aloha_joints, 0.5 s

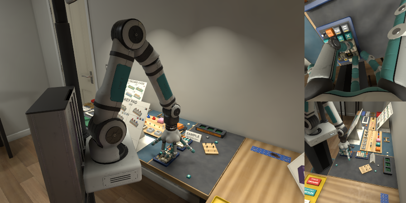R joints -21 13 140 0 26 147, 372 121 50, 0 0 -100, -58 -81 0, 28, tips 0 -22 146, 111 -36 131, 13 18 147, -13 18 147, -113 -37 129. Torso joints 667. Base. Camera 55 -645 644, 26 90 -34, 96 -28 -2
[-0.367, 0.229, 2.451, 0.001, 0.459, 2.562, 0.18, 0.000, -0.022, 0.146, 0.111, -0.036, 0.131, 0.013, 0.018, 0.147, -0.013, 0.018, 0.147, -0.113, -0.037, 0.129, 0.667, 0.000, 0.000, 0.000]

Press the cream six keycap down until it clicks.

[-0.396, 0.239, 2.417, -0.117, 0.616, 2.693, 0.32, 0.000, -0.034, 0.147, 0.113, -0.037, 0.129, 0.020, 0.026, 0.147, -0.020, 0.027, 0.147, -0.113, -0.037, 0.129, 0.667, 0.000, 0.000, -0.001]
